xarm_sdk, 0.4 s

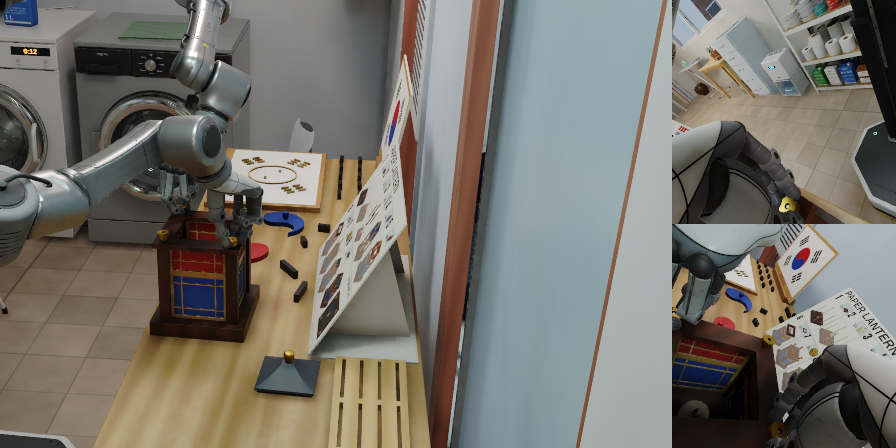R 583 -59 195, 0 -1 -100, 51 86 -1, 11, tips 16 36 134, 26 64 136, 7 63 136, -11 44 71. L 464 64 194, 0 0 -100, 51 86 0, 8, tips 17 -39 134, 26 -63 135, 7 -63 135, -11 -43 68. Base. Camera 848 -1397 842, -6 91 -41, 100 9 4
right.set_servo_cartesian([582.8, -58.5, 194.9, -179.7, 0.3, 149.3])
right.set_gripper_position(93)
right.move_thumb(16.1, 36.1, 134.4)
right.move_index(25.7, 64.4, 135.7)
right.move_middle(6.7, 62.8, 135.6)
right.move_ring(-10.6, 43.7, 71.1)
left.set_servo_cartesian([464.0, 64.3, 194.4, -179.8, 0.0, 149.3])
left.set_gripper_position(68)
left.move_thumb(16.6, -38.6, 133.9)
left.move_index(26.1, -63.0, 135.3)
left.move_middle(6.6, -63.1, 134.6)
left.move_ring(-11.0, -43.3, 68.2)
base.move(0.0, 0.0, 0.0)

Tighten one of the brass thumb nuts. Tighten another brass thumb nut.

right.set_servo_cartesian([582.8, -58.7, 194.8, -179.8, 0.3, 137.7])
right.set_gripper_position(0)
right.move_thumb(19.0, 61.5, 124.1)
right.move_index(23.5, 49.4, 130.8)
right.move_middle(6.0, 50.8, 129.7)
right.move_ring(-10.6, 43.8, 65.6)
left.set_servo_cartesian([464.1, 63.7, 194.9, -179.7, -0.1, 137.6])
left.set_gripper_position(0)
left.move_thumb(18.4, -58.2, 126.2)
left.move_index(23.8, -52.2, 131.4)
left.move_middle(6.1, -53.6, 130.1)
left.move_ring(-11.0, -44.4, 63.2)
base.move(-0.2, 0.0, 0.0)
